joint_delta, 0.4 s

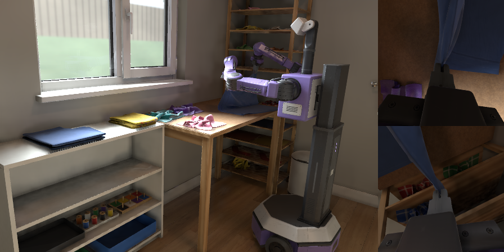R joints 108 49 99 63 -64 -132 -28, 623 -459 1055, 26 -33 -91, 96 -5 29, 2. L joints 92 12 107 69 -66 -99 -9, 610 -47 954, 26 -33 -91, -95 6 -30, 3. Torso joints 612. Base. Camera -583 1818 1243, 62 -75 -25, -76 -64 3

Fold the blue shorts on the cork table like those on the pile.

R499500503499491509495503 L498498502497494500498502 B500500500
